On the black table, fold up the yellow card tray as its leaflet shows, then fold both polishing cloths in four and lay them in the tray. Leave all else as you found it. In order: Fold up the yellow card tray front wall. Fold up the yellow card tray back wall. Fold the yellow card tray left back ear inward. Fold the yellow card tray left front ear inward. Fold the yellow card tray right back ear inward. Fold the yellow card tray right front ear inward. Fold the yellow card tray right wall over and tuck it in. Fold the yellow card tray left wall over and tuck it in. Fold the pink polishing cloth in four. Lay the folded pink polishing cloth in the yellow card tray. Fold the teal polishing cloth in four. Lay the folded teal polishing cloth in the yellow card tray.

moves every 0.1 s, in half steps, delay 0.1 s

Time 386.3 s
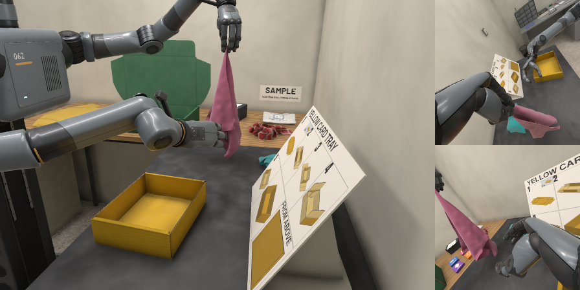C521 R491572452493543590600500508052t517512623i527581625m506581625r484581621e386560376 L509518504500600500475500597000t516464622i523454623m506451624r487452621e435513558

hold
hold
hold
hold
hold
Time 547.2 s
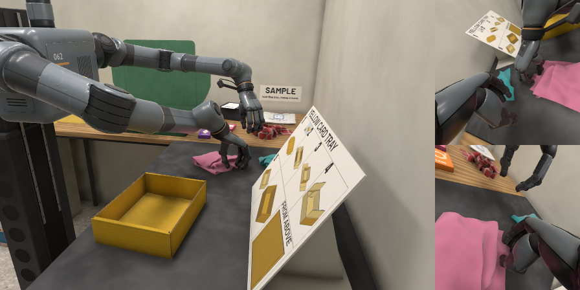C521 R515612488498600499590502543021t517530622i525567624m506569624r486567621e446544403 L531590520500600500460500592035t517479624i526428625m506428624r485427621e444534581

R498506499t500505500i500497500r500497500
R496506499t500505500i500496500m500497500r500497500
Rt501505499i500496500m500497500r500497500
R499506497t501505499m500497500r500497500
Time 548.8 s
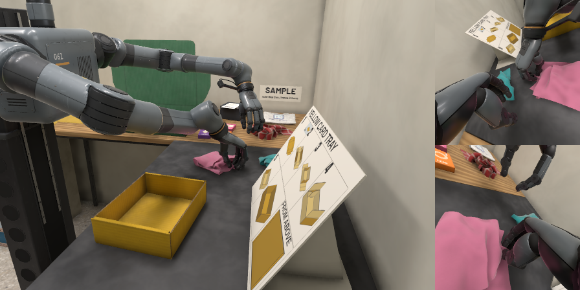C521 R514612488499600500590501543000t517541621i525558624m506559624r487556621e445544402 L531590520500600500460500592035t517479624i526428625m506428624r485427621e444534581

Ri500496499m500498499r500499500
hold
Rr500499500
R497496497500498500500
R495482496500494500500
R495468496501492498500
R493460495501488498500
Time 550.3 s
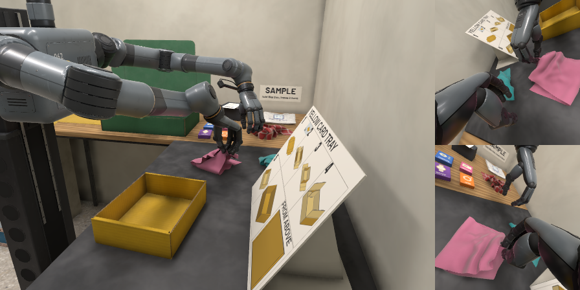C521 R507594481500600500577500564000t517541621i524557624m506557624r487554621e443530387 L531590520500600500460500592035t517479624i526428625m506428624r485427621e444534581

R479474481499484502500
R479476481499486502500i500496499
R477476481500486500500
R477478481500484500500t501505499r500499500
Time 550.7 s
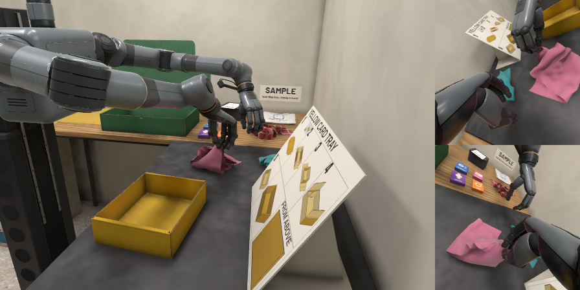C521 R502589477500600500569500572000t517541621i524557624m506556623r487554621e440526381 L531590520500600500460500592035t517479624i526428625m506428624r485427621e444534581

R477480483500486500500
R477484483499486502500
R477486483499486502500i500495498m500498500
R478486483502488501500
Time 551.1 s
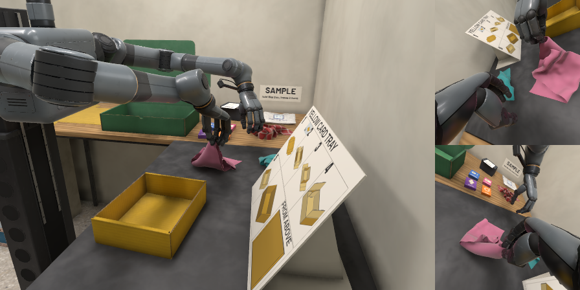C521 R497585473500600500561500579000t517542622i524557624m506556623r487553621e437522376 L531590520500600500460500592035t517479624i526428625m506428624r485427621e444534581

R478488483502490501500t501505498r500499500
R480490486499490502500
R485492490499492502500m500498499
hold
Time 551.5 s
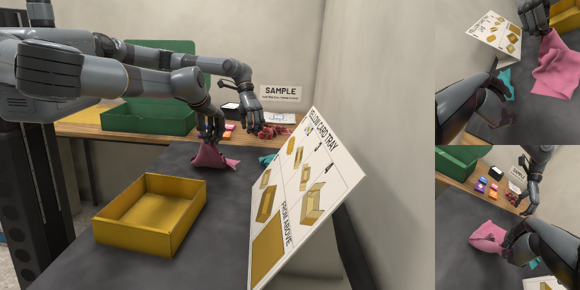C521 R493583470500600500555500584000t517542621i524557624m506556624r487552621e434520373 L531590519500600500460500592035t517479624i526428625m506428624r485427621e444534581

hold
hold
hold
hold
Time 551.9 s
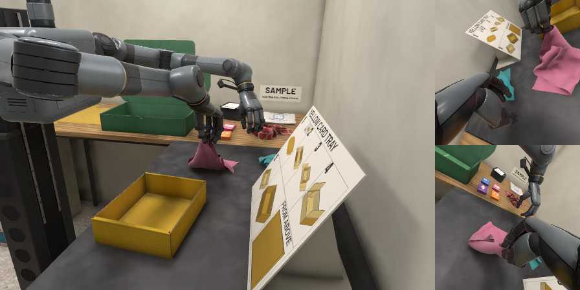C521 R492583469499600500554500584000t517542621i524557624m506556624r487552621e434520373 L531590520500600500460500592035t517479624i526428625m506428624r485427621e444534581

hold
hold
L491502484500492500500
L483504466500484500500
L479506460502480501500
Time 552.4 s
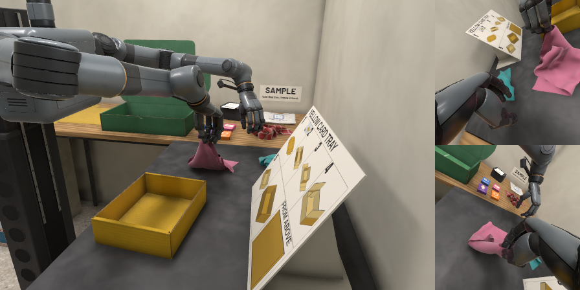C521 R493583470499600500554500584000t517542621i524557624m506556624r487552621e434520373 L530590517500600501457499590035t517479624i526428625m506428624r485427621e443534582

L479508460502480501500
L478514462500480500500
L479518464500480500500
L480520467500480500500
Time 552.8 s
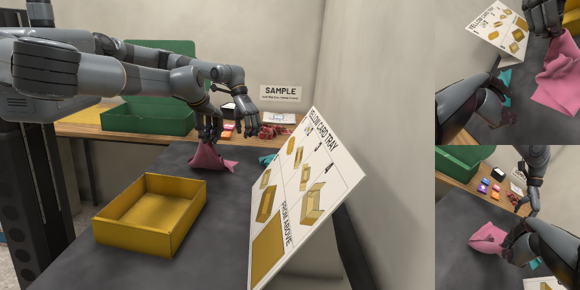C521 R492583469499600500554500584000t517542621i524557624m506556624r487552621e434520373 L525593509499600501444499583035t517479624i526428625m506428624r485427621e442535583

L480522469500480500500
L481522471500480500500
L482524474500480500500
L483524477500480500500
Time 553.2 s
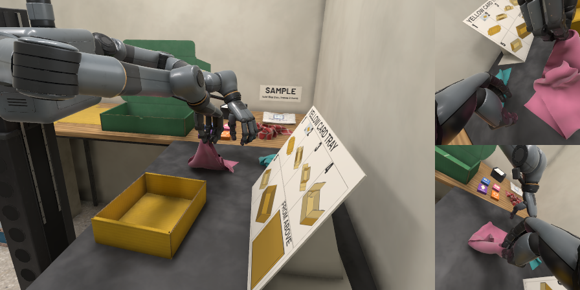C521 R492583470499600500554500584000t517542621i524557624m506556624r487552621e434520373 L522596503499600501433498575035t517479624i526428625m506428624r485427621e442537582

L484524479500482500500
L486528482502484501500
L487530484502486501500
L488534487500488500500
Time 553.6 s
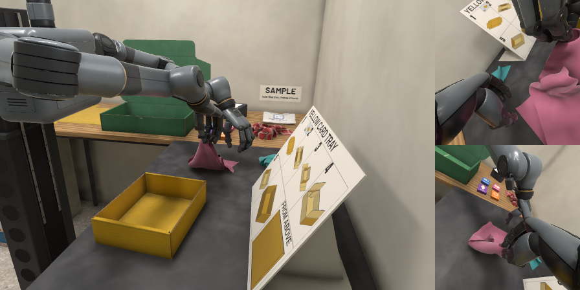C521 R492583470499600500554500584000t517542621i524557624m506556624r487552621e434520373 L518603498498600502423498564035t517479624i526428625m506428624r485427621e441544581

L488536491500490500500
L490534492500492500500
L491530495500492500500
L495518496
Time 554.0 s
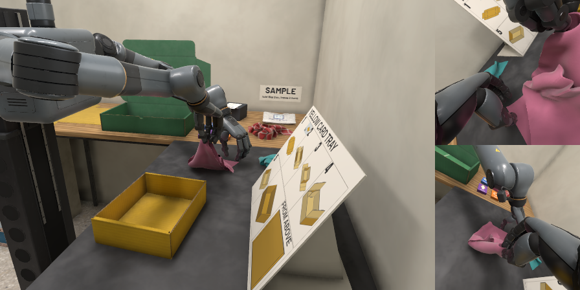C521 R492583470499600500554500584000t517542621i524557624m506556624r487552621e434520373 L516610496498600502419497558035t517479624i526428625m506428624r485427621e440549579

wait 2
L500500500
hold
L502504501
L503506499
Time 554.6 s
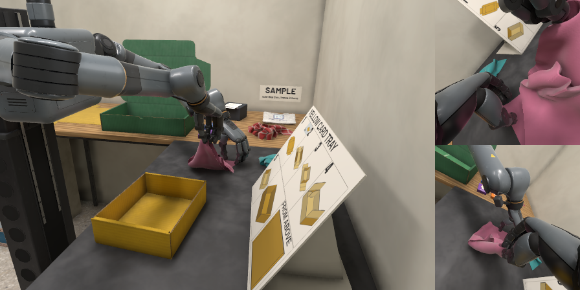C521 R492583470499600500554500584000t517542621i524557624m506556624r487552621e434520373 L515612496498600502418497557035t517479624i526428625m506428624r485427621e440550579

L501508498
L501506498
L500504500
L500502500
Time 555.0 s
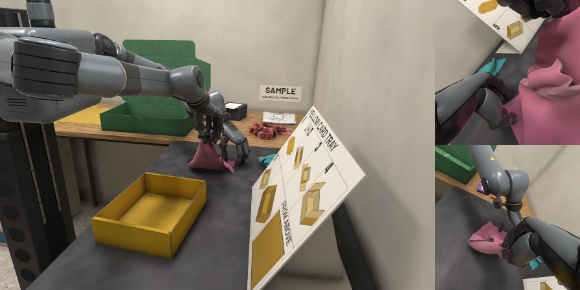C521 R492583469499600500554500584000t517542621i524557624m506556624r487552621e434520373 L516613496498600502418497557035t517479624i526428625m506428624r485427621e440550578

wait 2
Lt500495500i500504500m500505500r500505500
L497502501
Lt500495500i500505500m500505500r500506500
L497502503t500495500i500505500m500505500r500506500
